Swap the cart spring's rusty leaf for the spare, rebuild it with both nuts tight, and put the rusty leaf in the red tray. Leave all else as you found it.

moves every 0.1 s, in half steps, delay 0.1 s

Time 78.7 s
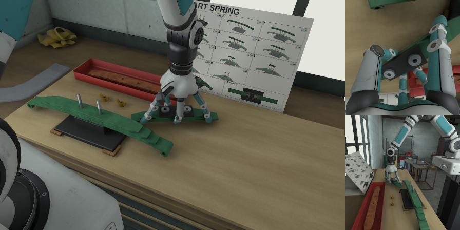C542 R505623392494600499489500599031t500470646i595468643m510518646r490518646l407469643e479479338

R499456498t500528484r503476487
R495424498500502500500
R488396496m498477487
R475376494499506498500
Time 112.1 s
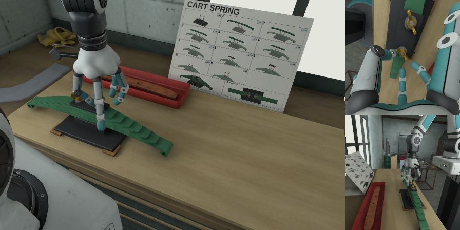C542 R456600381500600500591500542043t500471646i613464629m517524647r482525647l387464630e452459317

R506498538500520500500t500498501
R527500528500520500500
R543500512500520500500
R545498488501520502500
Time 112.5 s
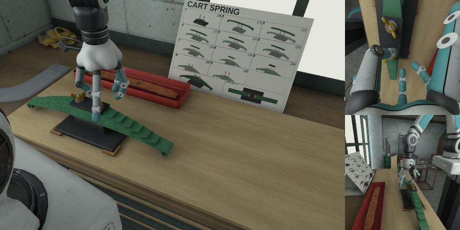C542 R461600387500600500596500528045t500468648i613464629m517524647r482525647l387464630e453461321

R539498466500520500500t500502499
R519498453502520499500
R498500448502520499500t500502499
R475500456500520500500t500501500
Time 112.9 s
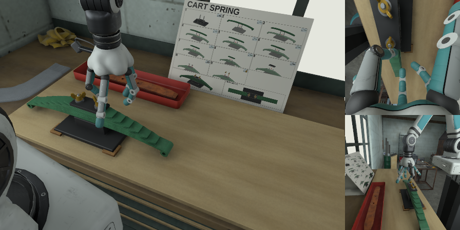C542 R465600379499600501599500513044t500471646i613464629m517524647r482525647l387464630e455458316

R461498474500520500500
R457498499498520501500
R466500517498520501500
R486500533500520500500t500498500
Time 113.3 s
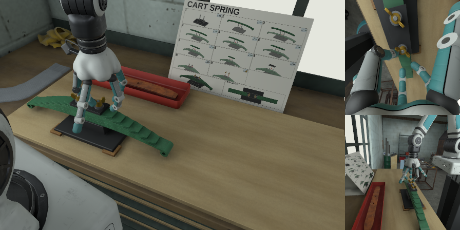C542 R457601378500600500600500498043t500471646i613464629m517524647r482525647l387464630e452458315

R508498538500520500500
R527498526500520500500t500498500
R540498509500520500500
R541500485502520499500
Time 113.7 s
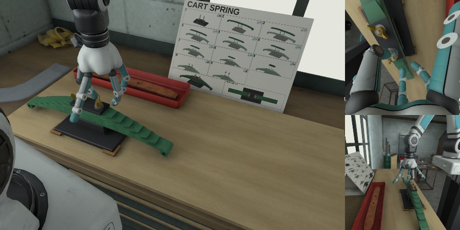C542 R461601384500600500599500483045t500468647i613464629m517524647r482525647l387464630e454460319

R534500464502520499500
R514498450500520500500t500502500
R491498448500520500500t500503500
R472498459500520500500
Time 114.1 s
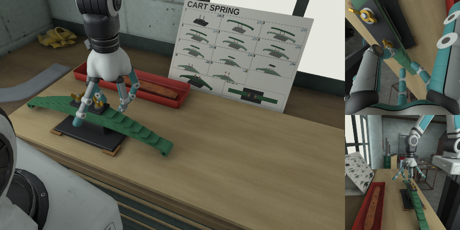C542 R464601376500600500595500468044t500470647i613464629m517524647r482525647l387464630e454457314

R458500477500518500500
R456502503500512500500
R464502524
R484502532t500498501
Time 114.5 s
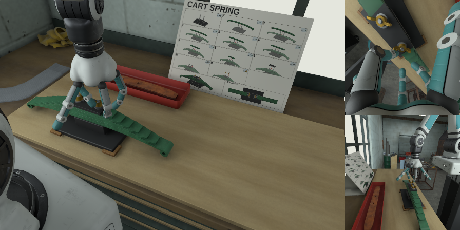C542 R456601375500600500591500459043t500472646i613464629m517524647r482525647l387464630e451457314

R502502529
R511500519t500498500
R513498512t500498500
R511498507
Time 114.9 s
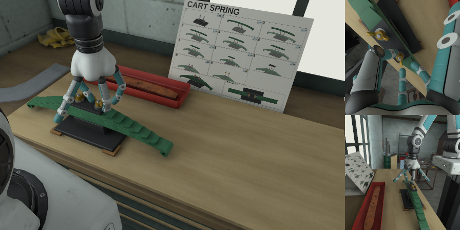C542 R457602380500600500591500460044t500470647i613464629m517524647r482525647l387464630e452459317

hold
hold
hold
hold
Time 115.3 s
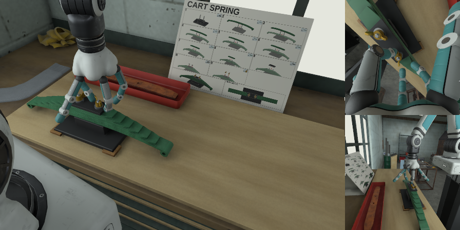C542 R457602380499600500592500460045t500468647i613464629m517524647r482525647l387464630e452459317

R496496495t500498500m502503500r498502500
R489490487t500494499m504506500r496505500
R491472486t500489499m506508500r494508500
R496454489t500489500m507509500r493509500
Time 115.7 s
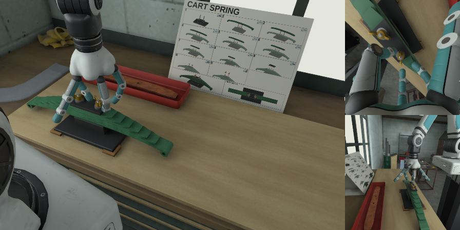C542 R455599379500600500591500460056t500463646i613464629m521529647r479529647l387464630e451457314

R498432488t500490500m507510500r493510500
R496418478t500490500m507510500r493510500
R494412460t500490500m507510500r493510500
R489412440t500489500m507510500r493510500
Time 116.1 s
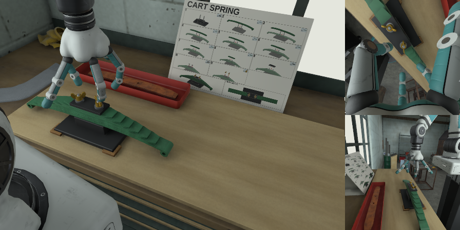C542 R454583374500600501591501459084t500449646i613464629m529540647r471540647l387464630e450452298

R486416428t500489500m507510500r493510500
R485422425t500489500m507510500r493510500
R487438437t500489500m507509500r493509500
R492456456t500489500m507509500r493509500
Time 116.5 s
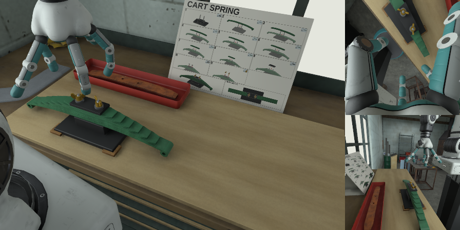C542 R451567360500600502591501459112t500436647i613464629m537552647r462552647l387464630e449451272

R498478477t500489500m507509500r493509500
Rt500489500m507510499r493510500
Rt500488500m507510499r493510499
Rt500489500m507509499r493509499
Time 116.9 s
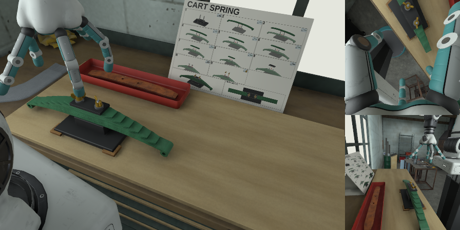C542 R451564357500600501591500459141t500421647i613464629m546563647r454563647l387464630e448452268

Rt500488500m507509500r493509500
Rt500493500m505507500r495507500
hold
hold
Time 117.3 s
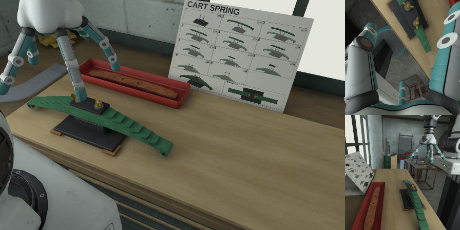C542 R451564357500600500591500459158t500410647i613464629m553573646r447573646l387464630e448452268

hold
hold
hold
hold
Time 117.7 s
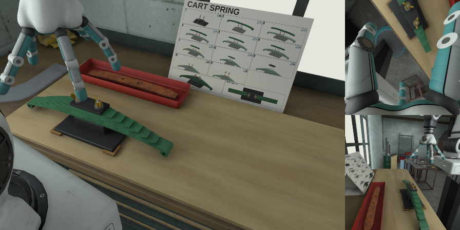C542 R451564357500600500591500459158t500410647i613464629m553573646r447573646l387464630e448452268

hold
hold
hold
hold
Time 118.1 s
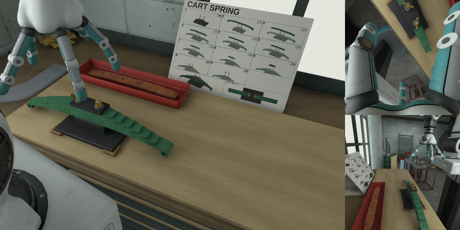C542 R451564357500600500591500459158t500410647i613464629m553573646r447573646l387464630e448452268

done
